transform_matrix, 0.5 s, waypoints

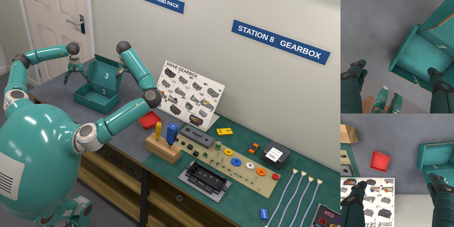R 524 -149 295, 24 3 -97, 1 100 3, 126, tips 0 -76 145, 12 74 147, -12 74 147. L 523 232 132, 1 0 -100, 48 -88 0, 126, tips 0 75 145, 12 -74 147, -12 -74 147. Base. Camera -655 -938 1273, 70 31 -64, 47 -88 9
right matrix: -0.970 0.009 0.245 0.524 0.016 0.999 0.030 -0.149 -0.244 0.033 -0.969 0.295; gripper: 0.126; thumb: 0.000 -0.076 0.145; index: 0.012 0.074 0.147; middle: -0.012 0.074 0.147
left matrix: 0.879 0.477 0.006 0.523 0.477 -0.879 0.004 0.232 0.007 -0.001 -1.000 0.132; gripper: 0.126; thumb: 0.000 0.075 0.145; index: 0.012 -0.074 0.147; middle: -0.012 -0.074 0.147
base: 0.000 0.000 0.000

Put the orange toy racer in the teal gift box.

right matrix: -0.969 -0.005 0.248 0.524 0.004 0.999 0.038 -0.148 -0.248 0.038 -0.968 0.295
left matrix: 0.879 0.477 0.005 0.523 0.477 -0.879 0.002 0.233 0.006 0.001 -1.000 0.133; index: 0.012 -0.074 0.146; middle: -0.012 -0.074 0.146
base: -0.002 -0.016 -0.003
